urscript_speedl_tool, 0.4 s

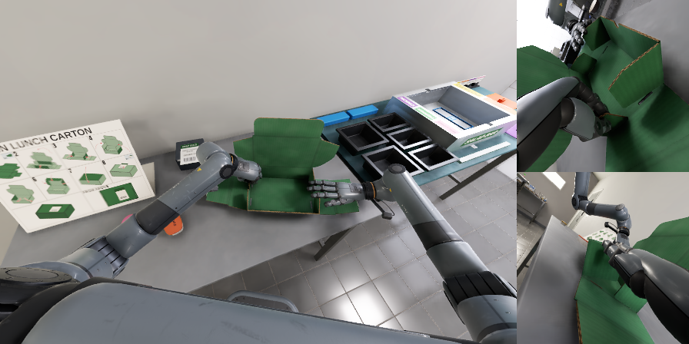R 253 630 342, -58 81 4, -81 -58 5, 29, tips 58 103 74, 34 145 93, 6 153 101, -22 144 97. L -34 592 421, 1 94 34, -100 0 3, 0, tips 17 -41 123, 24 -54 125, 6 -57 124, -14 -58 121. Base. Head 8 52. Camera 1446, 0 79 62, 100 0 0

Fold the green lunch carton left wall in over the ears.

speedl(in_tool([-0.055, -0.020, 0.030, 0.00, 0.00, 0.00]), a=5) # right
rq_move(185) # right
set_thumb([0.000, 0.000, 0.000]) # right
set_index([-0.002, -0.007, 0.006]) # right
set_middle([0.000, 0.000, 0.000]) # right
set_ring([0.000, 0.000, 0.000]) # right
speedl(in_tool([-0.005, -0.006, -0.007, -0.02, 0.01, -0.09]), a=5) # left
rq_move(255) # left
set_thumb([0.000, 0.000, 0.000]) # left
set_index([0.000, 0.000, 0.000]) # left
set_middle([0.000, 0.000, 0.000]) # left
set_ring([0.000, 0.000, 0.000]) # left
set_base([0.000, 0.000, 0.000])
set_head([0.00, 0.00])
